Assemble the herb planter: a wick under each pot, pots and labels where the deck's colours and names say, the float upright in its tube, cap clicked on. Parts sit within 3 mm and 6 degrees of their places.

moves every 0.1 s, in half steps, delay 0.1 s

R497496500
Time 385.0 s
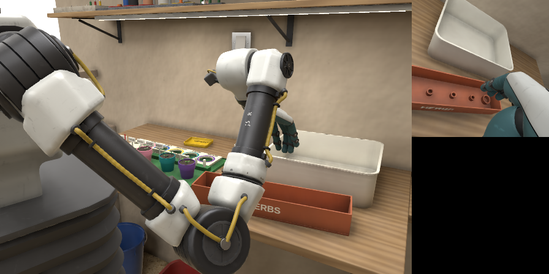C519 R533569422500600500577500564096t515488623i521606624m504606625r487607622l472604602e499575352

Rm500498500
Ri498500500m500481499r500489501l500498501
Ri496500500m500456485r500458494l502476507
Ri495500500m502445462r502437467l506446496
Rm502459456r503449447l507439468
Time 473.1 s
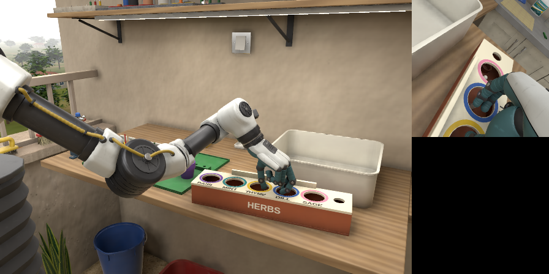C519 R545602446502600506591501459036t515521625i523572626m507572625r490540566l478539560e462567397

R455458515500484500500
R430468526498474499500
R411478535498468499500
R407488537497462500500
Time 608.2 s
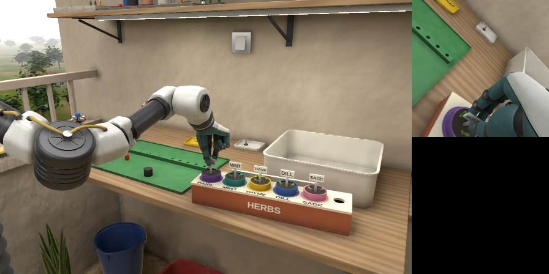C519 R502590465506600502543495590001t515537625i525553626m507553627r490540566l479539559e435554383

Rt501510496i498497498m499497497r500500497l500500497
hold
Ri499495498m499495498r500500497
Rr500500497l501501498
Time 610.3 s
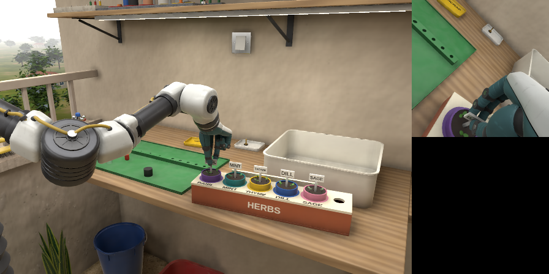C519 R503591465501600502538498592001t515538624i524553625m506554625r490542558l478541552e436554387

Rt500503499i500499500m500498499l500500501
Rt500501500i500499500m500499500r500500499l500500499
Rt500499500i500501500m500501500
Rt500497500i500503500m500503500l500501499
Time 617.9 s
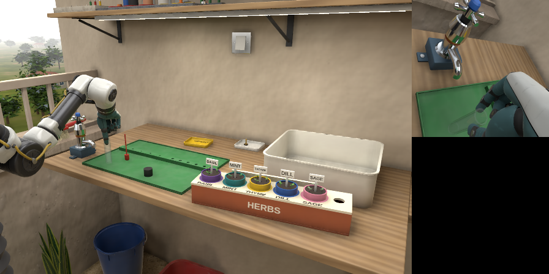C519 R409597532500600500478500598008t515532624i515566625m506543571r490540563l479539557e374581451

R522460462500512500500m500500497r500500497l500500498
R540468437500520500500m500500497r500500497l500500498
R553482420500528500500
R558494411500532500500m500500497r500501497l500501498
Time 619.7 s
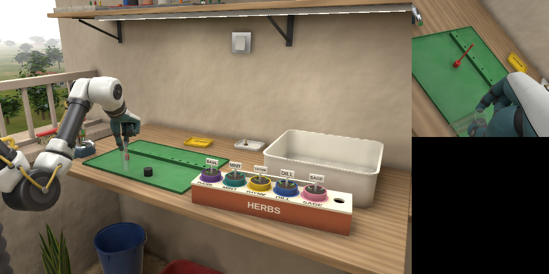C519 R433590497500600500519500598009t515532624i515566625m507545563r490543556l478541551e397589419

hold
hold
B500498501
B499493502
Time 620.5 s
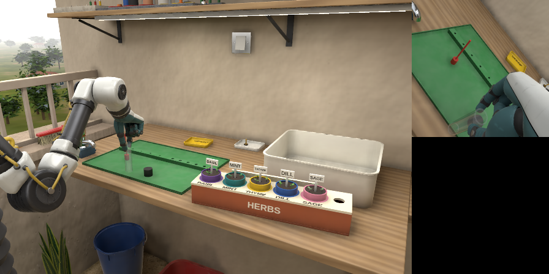C519 R437590495500600500517500598009t515532624i515566625m507545563r490543556l478541551e403589416

B495460513
B494457515
B493454516
B493453516
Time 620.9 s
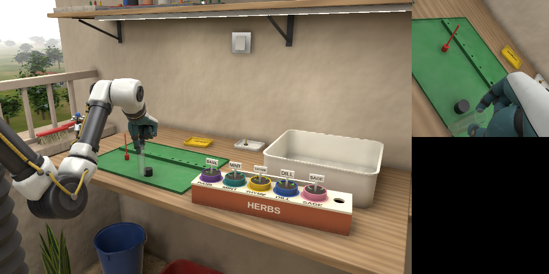C519 R449591489500600500513500599009t515532624i515566625m507545563r490543556l478541551e417589409

B493454516
B493455515
B494457514
B495462513
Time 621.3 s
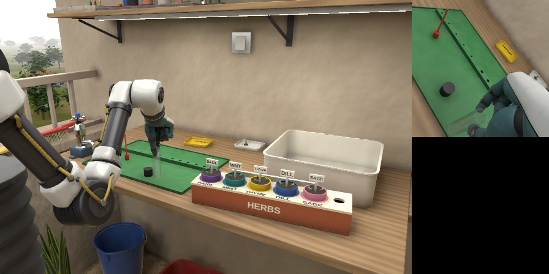C519 R462590484500600500509500600009t515532624i515566625m507545563r490543556l478541551e433589403

B495467512
B496473510
B497480507
B498488504
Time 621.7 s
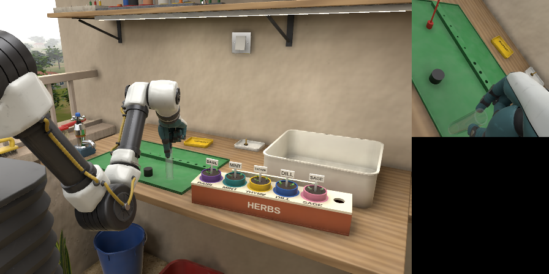C519 R472590481500600500505500600009t515532624i515566625m507545563r490543556l478541551e445589399

hold
hold
hold
hold
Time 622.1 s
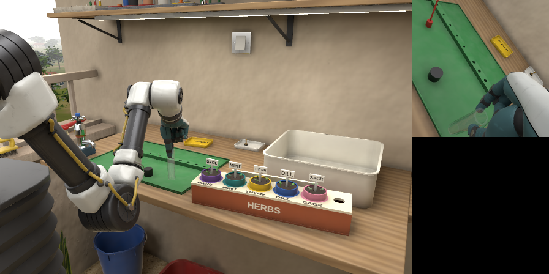C519 R472590481500600500505500600009t515532624i515566625m507545563r490543556l478541551e448589398

hold
hold
hold
hold
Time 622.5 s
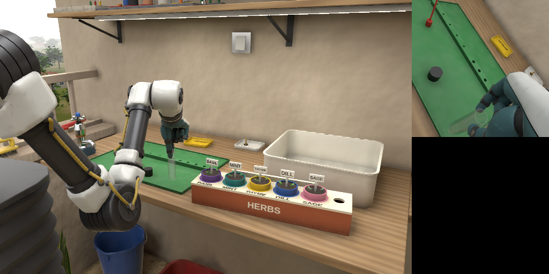C519 R473591480500600500505500600009t515532624i515566625m507545563r490543556l478541551e449589398

hold
R500474500500502500500
R508452496500506500500
R526428491500512500500
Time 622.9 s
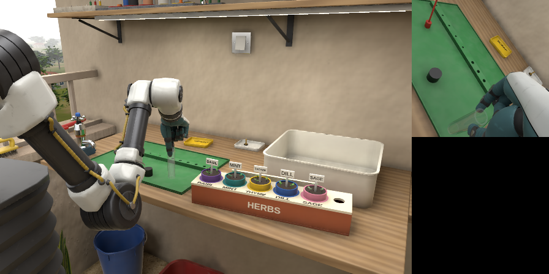C519 R473588480500600500506500600009t515532624i515566625m507545563r490543556l478541551e449589398

R547420487500516500500
R569428483501520498500t500508498i501490497
R585444477501522498500
R595462474500524500500
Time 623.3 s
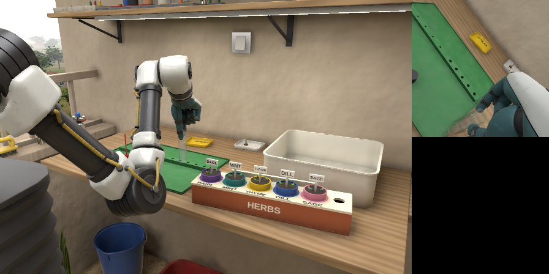C519 R484574478500600500518500598009t515532624i515565625m507545563r490543556l478541551e462582399

R599472472500526500500
R599480472501528498500
R600482471501528498500
R598482469501530498500
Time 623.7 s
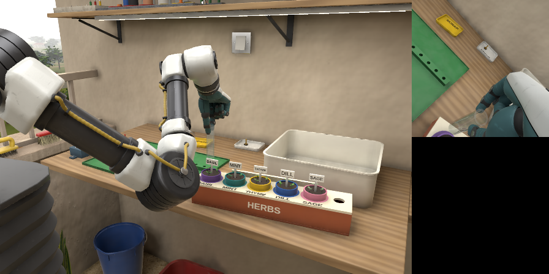C519 R505569472501600500536499593009t515531624i515565625m507545563r490543556l478541551e479570388

R599482468501530498500
R596484465501530498500
R598482462501532498500
R596482458501534498500
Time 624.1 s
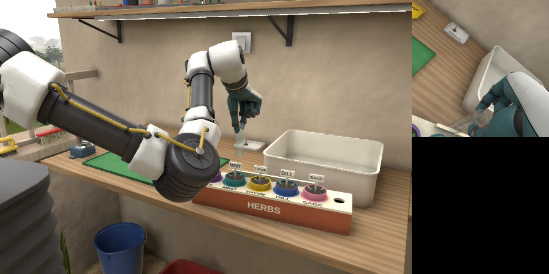C519 R525566465501600501554499584009t515531624i515565625m507545563r490543556l478541551e489558378

R595482457502532497500
R593482453502532497500
R591480452501532498500
R589480448501532498500
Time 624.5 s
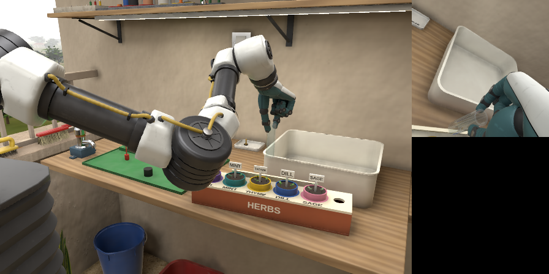C519 R545563456502600502572497569009t515531624i515565625m507545563r490543556l478541551e493549373

R587480444500530497500
R583480439500528497500
R580480437501528498500
R579488434501526498500
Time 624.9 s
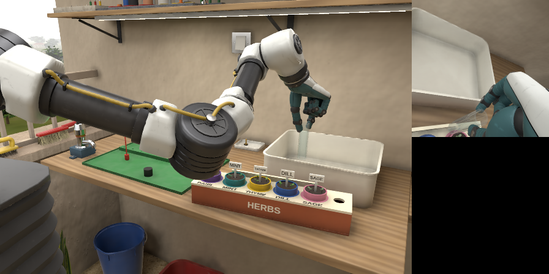C519 R564560445503600502585497553009t515531624i515565625m507545563r490543556l478541551e496544371

R574504435501524498500
R562534444500522497500
R547560455498522499500
R528580471500518500500
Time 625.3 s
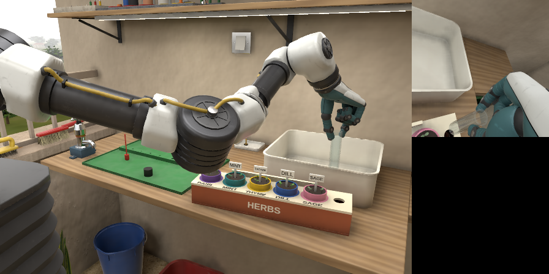C519 R578564433503600502593496538009t515531624i515565625m507545563r490543556l478541551e497541370

R513580485501514498500
R503564495500510497500
R500540497
R496520499500502500500
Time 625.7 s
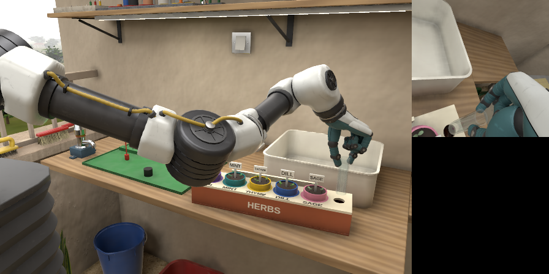C519 R582579430504600501596496529009t514531624i515565625m507545563r490543556l478541551e495547371

hold
Rt501509498i501492498
hold
hold
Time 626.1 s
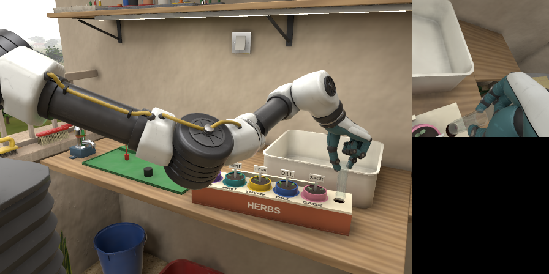C519 R582581430504600501596496529009t514531624i515565625m507545563r490543556l478541551e494548371

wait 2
R496494499
hold
R496494499
hold
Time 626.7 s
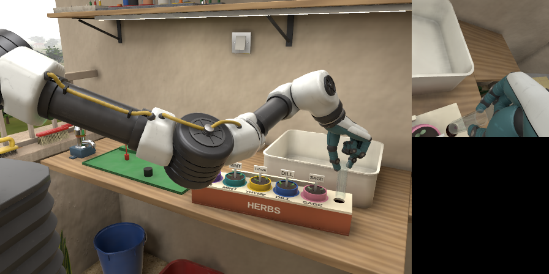C519 R582581430504600501596496529009t515531624i515565625m507545563r490543556l478541551e494548371

hold
R496498499
R495502497
R495506497498500499500
R497508498
R496510499
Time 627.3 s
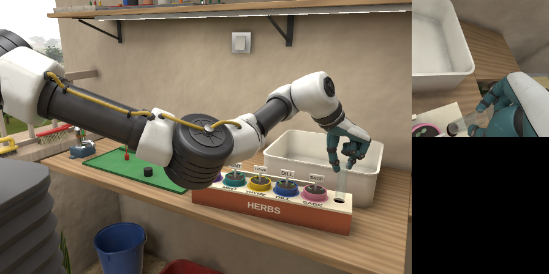C519 R582582430504600501596496529009t515531624i515565625m507545563r490543556l478541551e494548371

R496508499
R497508498
R497508498
R497508498
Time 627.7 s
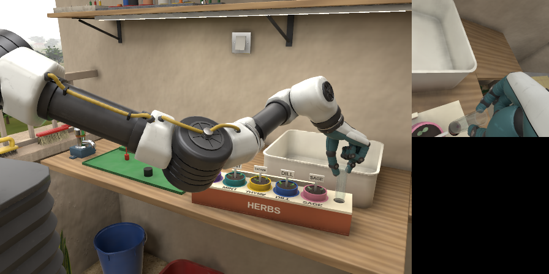C519 R582584430504600501596496529009t515531624i515565625m507545563r490543556l478541551e493549371

R496508499
R496508499
R496508499
R496508499
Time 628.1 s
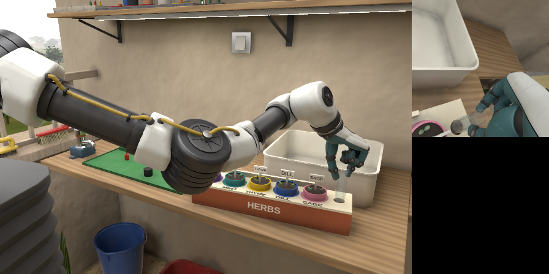C519 R582587430504600501596496529009t515531624i515565625m507545563r490543556l478541551e493550372

R496508499
R498508499
R498508499
R497508500
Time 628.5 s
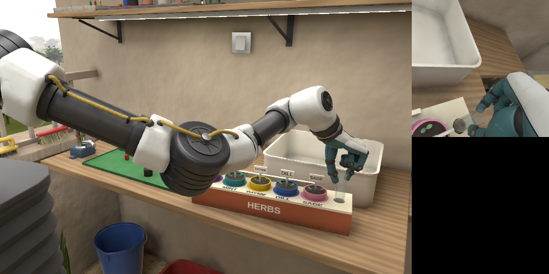C519 R582589430504600501596496529009t515531624i515565625m507545563r490543556l478541551e492552372

R496506499
R496506499
R497508498
R497510498
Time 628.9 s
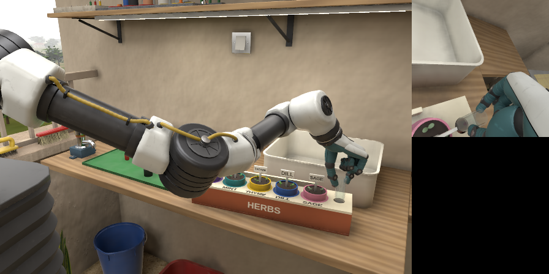C519 R582591430504600501596496529009t515531624i515565625m507545563r490543556l478541551e492553373

R496508499
R496508499
R496508499
R496508499
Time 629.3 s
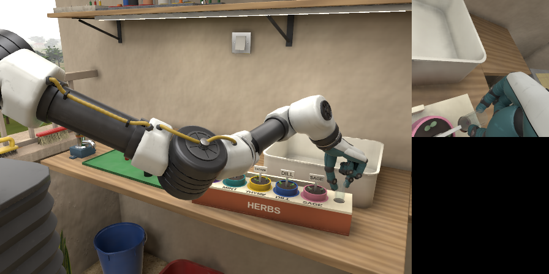C519 R582594430504600501596496529009t515531624i515565625m507545563r490543556l478541551e491554373

R496508499
R498508499
R498508499
R496504499
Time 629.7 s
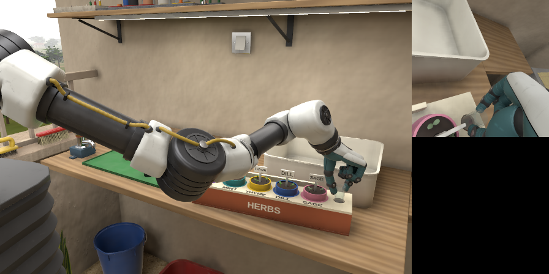C519 R582597430504600501596496529009t515531624i515565625m507545563r490543556l478541551e491555374

R496500499
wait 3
Rt501505499i501496499
Rt500501500i500499500
Rt500498500i500502500
Rt500496500i500504500
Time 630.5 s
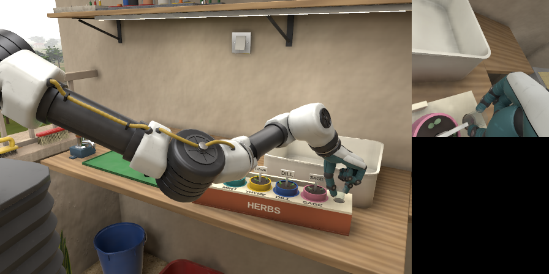C519 R582598430504600501596496529010t514530625i515566625m507545563r490543556l478541551e490555374

Rt500496500i500504500
Rt500495500m500500501r500499501l500500501
Ri500500501m500499505r500498504l500500503
Rt501497500m500498507r500499503l500499503
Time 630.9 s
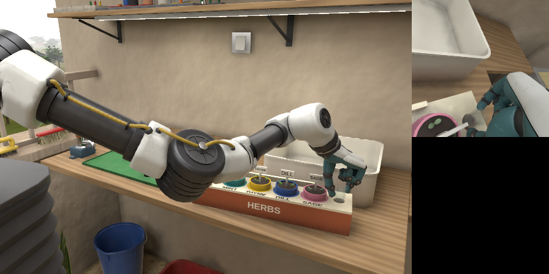C519 R582598430504600501596496529017t514525624i515570625m507545563r490543556l478541551e490555374

Ri500499500m500498508r500498506l501498505
Ri500500499m500499504r500499504l500499503
Ri500501500m500499503l500500503
Ri500501500m500500502r500500502l500500502
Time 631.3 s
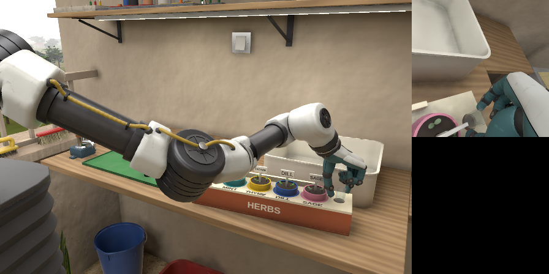C519 R582598430504600501596496529018t515524624i515570625m507543572r490541563l478540557e490555374

Rr500500502
R496492499m500501502r500500502l501500501
R496474499r500500502l501500501
R494450501t500505500i500495500l501499501
R484432508500494500500
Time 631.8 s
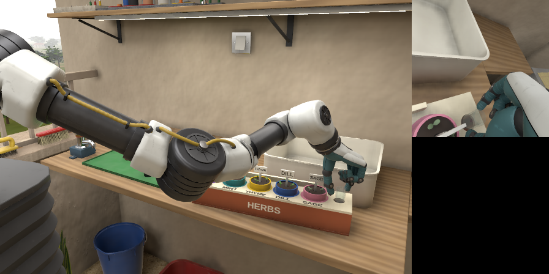C519 R582595430504600501596496529018t515524624i515570625m507543574r490540565l479540559e491555374

R467426518500488500500t500505500l500500501
R439438537500480500500t500504500i500495500
R414456554502476501500t500503499i500496499m500500499l500500499
R400476564502472501500t500502500i500497500m499500500l501500500
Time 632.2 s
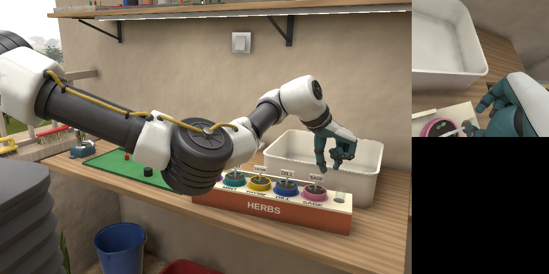C519 R574583436504600501592495538009t515530624i515564625m507543574r490540566l479539560e493549367

R398490567502468501500t500504499i500497499m500500499r500500499l500500499
R396498570502464501500t499500500i500500501m500500501r500500501l500500501
R397500572502462501500t500503499i500497499m500500499r500500499l500500499
R398500570502462501500t500498500i500501500m500500501r500500501l500500501
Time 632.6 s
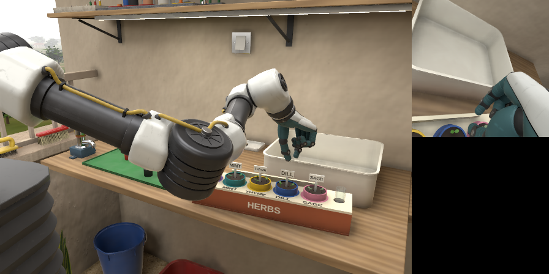C519 R553581449504600503581495558005t515532624i515562625m507543574r490540566l479539559e493548363

R400498568500460500500t500499501
R401498567500458500500
R403498566502458501500
R406498566502460501500
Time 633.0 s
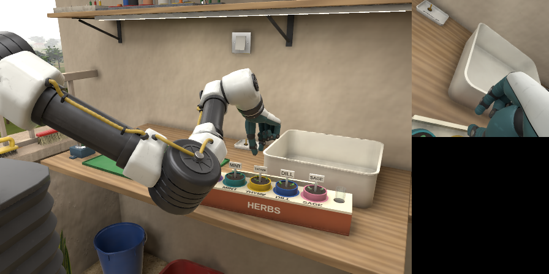C519 R533581463503600504562495578007t515531625i516562625m507543574r490540566l479539560e489558369

R407500564502460501500
R409500562500458500500
R410498561500458500500
R411498559502458501500
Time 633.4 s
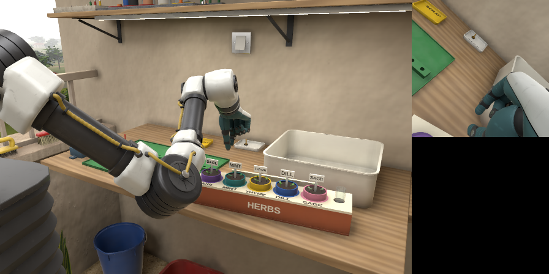C519 R515582476502600505537495593006t515531625i516562625m507543575r490540566l479539560e480569382

R411498559502458501500
R411500559502458501500
R411498559500460500500
R410498561501460498500
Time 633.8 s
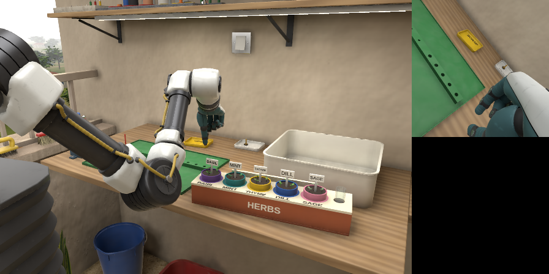C519 R497582488499600506508494599006t515531625i516562625m507543575r490540566l479539560e470576397

R410498561501460498500
R410500561502458501500
R406498563502458501500
R406498563502460501500
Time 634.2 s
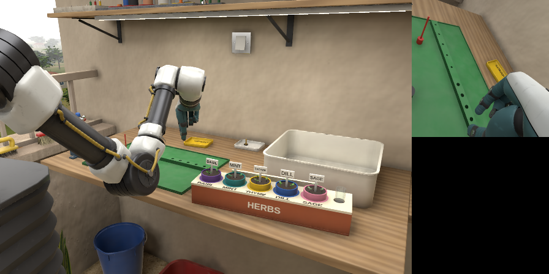C519 R479583501498600506479493598006t515531625i516562625m507543575r490540566l479539560e457578414

R402498565500460500500
R401498567501460498500
R397498569503460500500
R397498569503462500500
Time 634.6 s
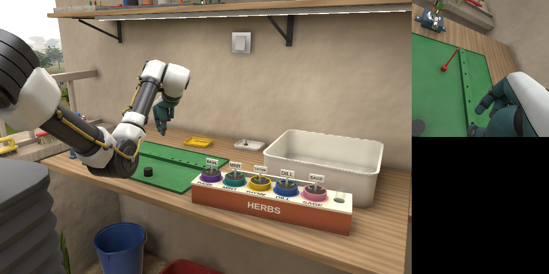C519 R459583515496600506452493588006t515531625i516562625m507543575r490540566l479539560e443574429

R398498567500466500500
R398500567500470500500
R399502565502472501500
R408508560503476500500
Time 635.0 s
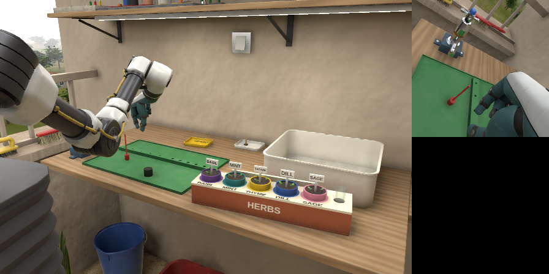C519 R438584529495600505433493574006t515531625i516562625m507543575r490540566l479539560e431564441

R424512551503480500500
R447516533503486500500
R469516520
R485510507500498500500
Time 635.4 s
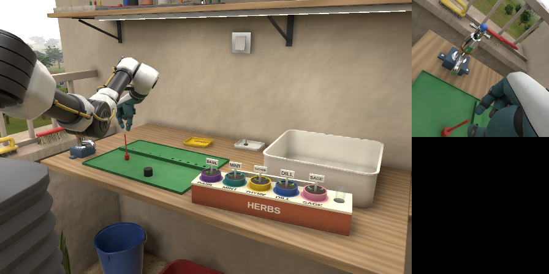C519 R425587538494600505424492564006t515531625i516562625m507543575r490540566l479539560e424554448

hold
hold
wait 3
R500498497
hold
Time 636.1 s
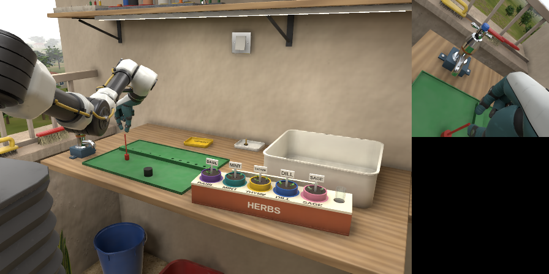C519 R424588539494600505424492564006t515531625i516562625m507543575r490540566l479539560e423553449

R500498497
hold
hold
R498510499
R498520499
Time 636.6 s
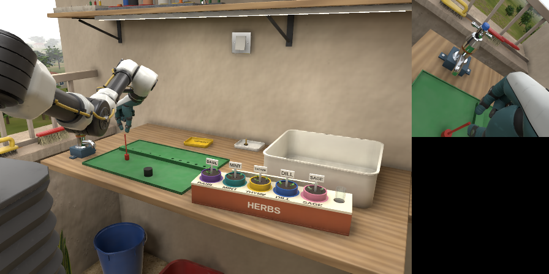C519 R424588539494600505424492564006t515531625i516562625m507543575r490540566l479539560e423553449

R498524496
R498518499t500506500i500497501
R498510499
R497502498t500506499i500496500
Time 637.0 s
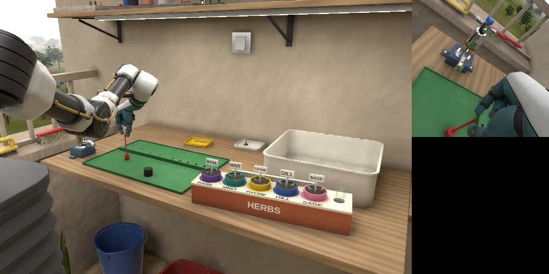C519 R424593539494600505424492564005t515532625i516562625m507543574r490540566l479539560e424555448

R497498498t500506500i501493500
R497498498t500505500
Rt500504500i501494500
Rt500502499i500496499r500500499l500500499
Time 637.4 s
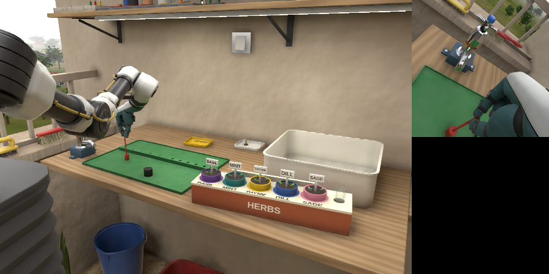C519 R424594539494600505424492564000t515539625i516556626m507543574r490540566l479539560e424555448

Rt501504498i501494498m500500497r500500497l500500498
Ri501495498l501500497
Rm500500497r500500497
Ri500499499m500500497r500500497l501501498
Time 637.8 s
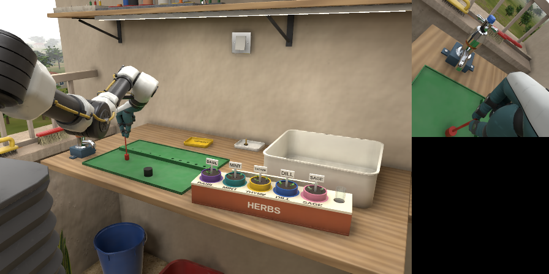C519 R424594539494600505424492564000t515537625i517552626m507543572r490540564l479539558e424555448

hold
hold
R500482497
R503468495500502500500
R519458484501508498500i500499499m500500499r500501499l500500499
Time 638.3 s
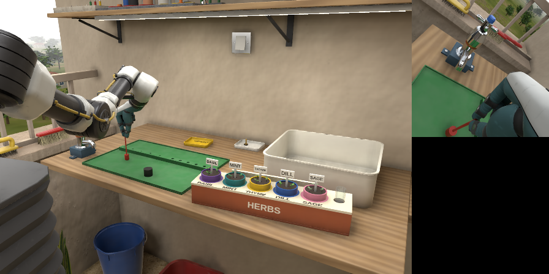C519 R424593539494600505424492564000t515537625i517552626m507543569r490540561l479540556e424555448

R537460470500512500500
R556464456500518500500
R568468450500520500500
R573472446500524500500
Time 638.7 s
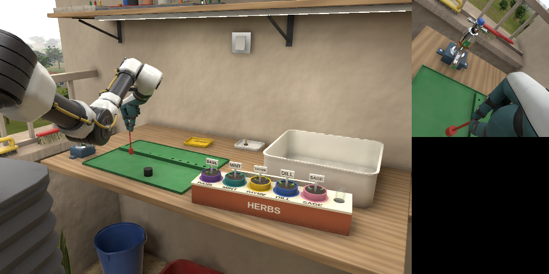C519 R431586534494600506429492570000t515537625i516552626m507543569r490541561l479540555e426560445

R573476446500526500500
R570480447500528500500
R571480445498528499500
R572480448500530500500
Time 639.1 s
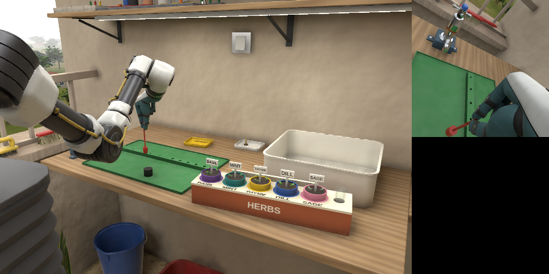C519 R447581523496600507443492582000t515537625i516552626m507543568r490541561l479540555e433568438

R572480448500532500500
R569482448499532502500
R568480450497532500500
R564482452498532499500
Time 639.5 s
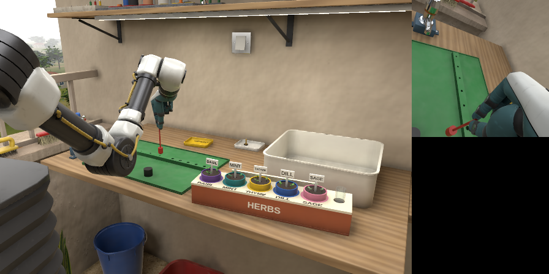C519 R462578513497600508462491592000t515537625i516552626m507543568r490541561l479540555e443574429

R563482454500532500500
R561484453500532500500
R561482455500530500500
R559482456500530500500
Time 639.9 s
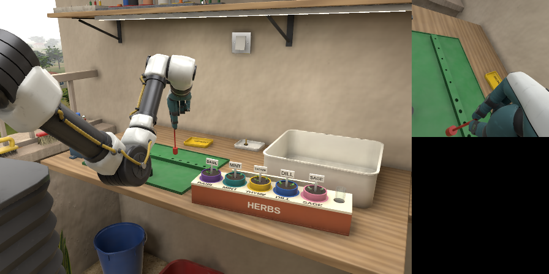C519 R476575503498600508484492598000t515537625i516552626m507543568r490541561l479540555e453576420

R557484457500532500500
R557484457498532499500
R557484457498532499500
R557482457501532498500
